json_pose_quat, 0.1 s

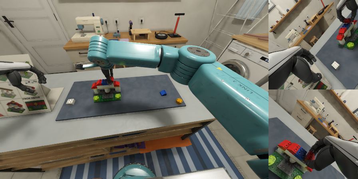R 564 79 994, 0 0 -100, 100 -2 0, 26, tips 16 26 124, 24 67 125, 7 67 125. L 492 381 1042, 0 0 -100, -98 17 0, 42, tips 15 -19 124, 24 -75 125, 6 -75 125. Base. Head -7 47. Camera 166 -9 1316, 68 -8 -73, -12 -99 0
{"right": {"position": [0.564, 0.079, 0.994], "rotation": [0.000, 0.714, 0.700, 0.001], "gripper": 0.026, "thumb": [0.016, 0.026, 0.124], "index": [0.024, 0.067, 0.125], "middle": [0.007, 0.067, 0.125]}, "left": {"position": [0.492, 0.381, 1.042], "rotation": [0.001, -0.643, 0.766, 0.002], "gripper": 0.042, "thumb": [0.015, -0.019, 0.124], "index": [0.024, -0.075, 0.125], "middle": [0.006, -0.075, 0.125]}, "base": [0.000, 0.000, 0.000], "head": [-0.120, 0.822]}

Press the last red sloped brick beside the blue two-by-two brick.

{"right": {"position": [0.564, 0.079, 0.988], "rotation": [-0.004, 0.713, 0.701, 0.003], "gripper": 0.011, "thumb": [0.018, 0.050, 0.116], "index": [0.023, 0.055, 0.122], "middle": [0.006, 0.055, 0.121]}, "left": {"position": [0.492, 0.380, 1.042], "thumb": [0.015, -0.018, 0.124], "middle": [0.006, -0.076, 0.125]}, "head": [-0.117, 0.822]}
